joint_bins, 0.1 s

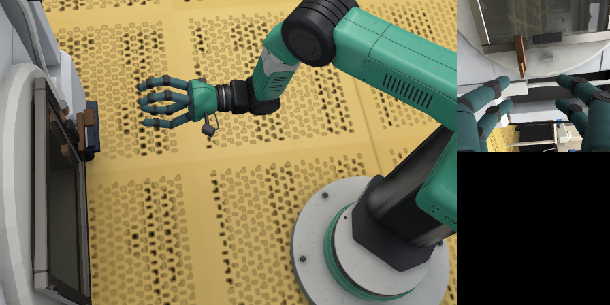R joints 92 93 81 -46 -86 9, 224 -634 554, 70 -71 0, -6 -6 100, 59, tips 19 -38 146, 18 37 147, -18 38 147, -18 -38 147. Torso joints 618. Camera 563 -252 1477, -36 -18 -92, -59 80 7

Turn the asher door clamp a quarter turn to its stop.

done
